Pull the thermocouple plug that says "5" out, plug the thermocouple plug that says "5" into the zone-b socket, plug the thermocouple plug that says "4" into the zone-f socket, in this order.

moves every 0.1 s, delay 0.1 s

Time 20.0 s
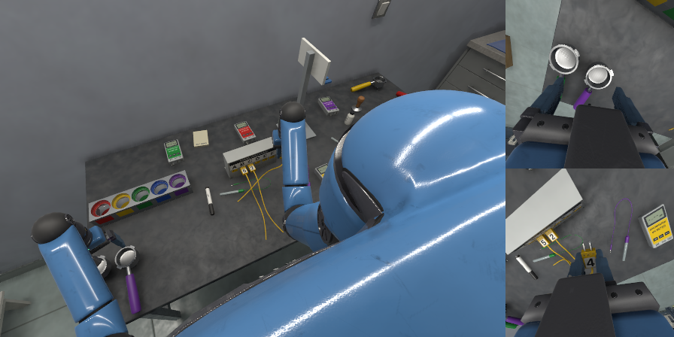C555 R532676391499600509600500509024e535648310 L385688299500600500578500562094e432648237

R499534516493487499500
R496540513496487500500
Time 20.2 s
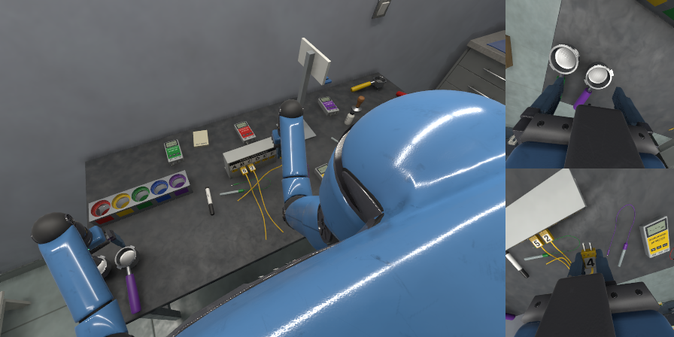C555 R532685396500600501598500522024e535645318 L385688299500600500578500562094e432648237

R494543512499486500500
R493543511501487500500
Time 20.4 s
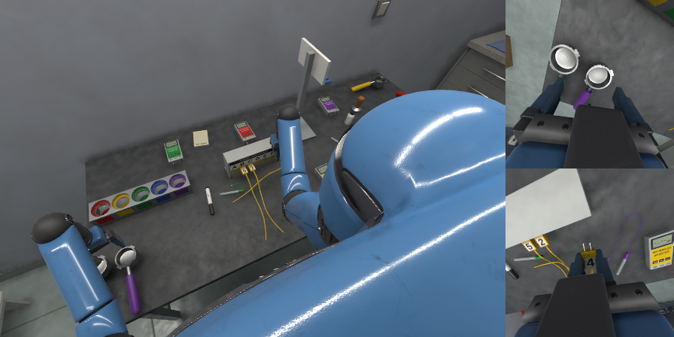C555 R531692398499600499596501529024e535644319 L385688299500600500578500562094e432648237

R494539511501490500500
R495529510501494500500
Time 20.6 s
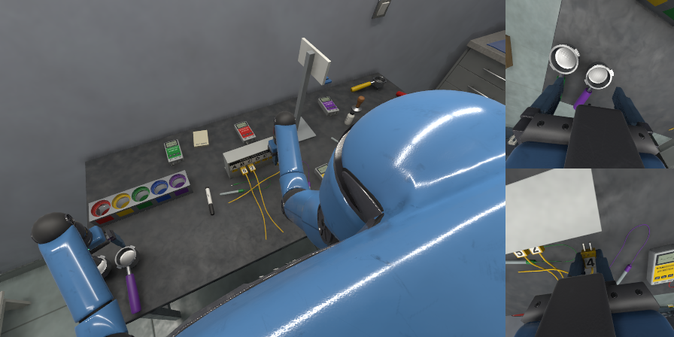C555 R530703401500600499592501540024e534643322 L385688299500600500578500562094e432648237

R496518507
R497508504
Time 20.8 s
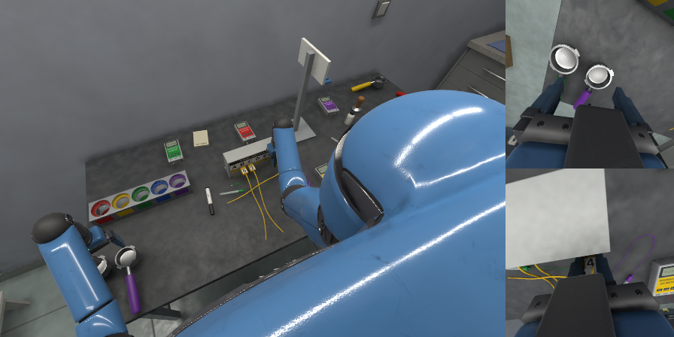C555 R529708402500600500591500541024e534642323 L385688299500600500578500562094e432648237

hold
hold
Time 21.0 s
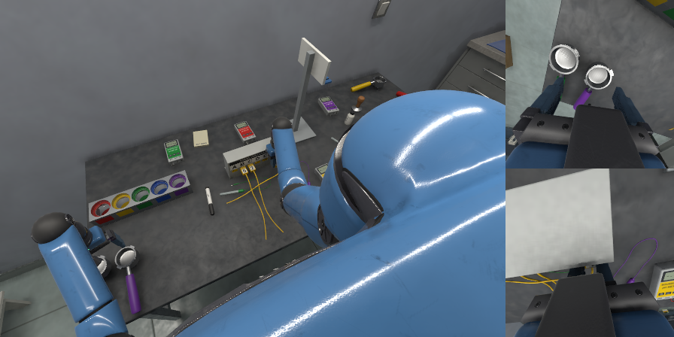C555 R529708403500600500591500541024e534642323 L385688299500600500578500562094e432648237

hold
R500500499
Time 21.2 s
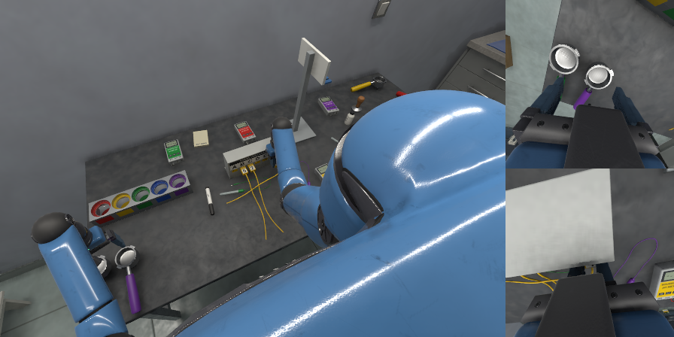C555 R529708403500600500591500541024e534642324 L385688299500600500578500562094e432648237

hold
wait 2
R499500503500499500500
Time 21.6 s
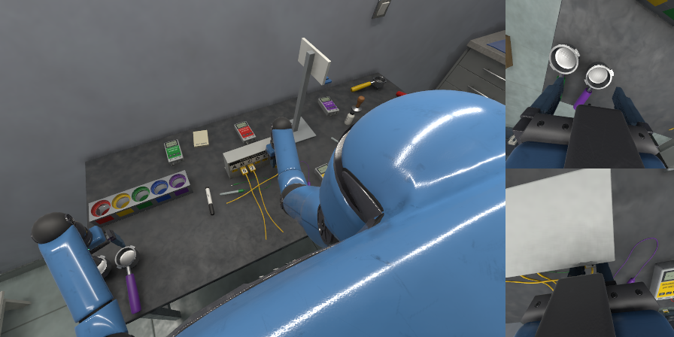C555 R529708403500600500591500541024e534642323 L385688299500600500578500562094e432648237

R498500506
R497500507500499500500
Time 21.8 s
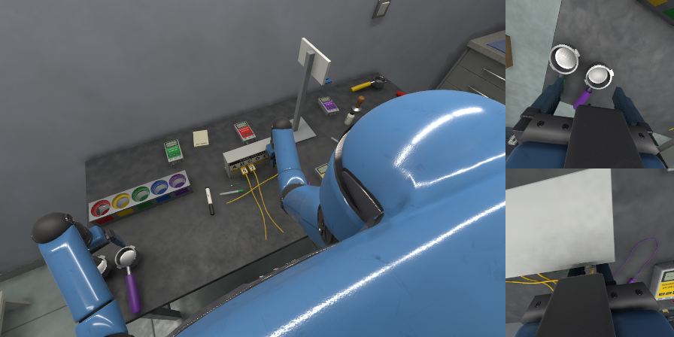C555 R528708404500600500591500542024e533641325 L385688299500600500578500562094e432648237

R497499508
R496499509
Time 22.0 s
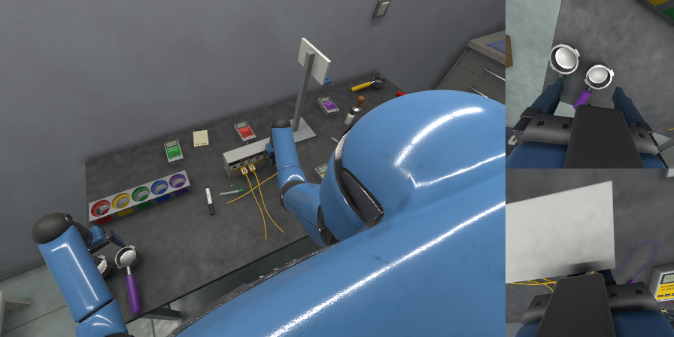C555 R528708405500600499590500543024e533640327 L385688299500600500578500562094e432648237

R496501511
R495501511
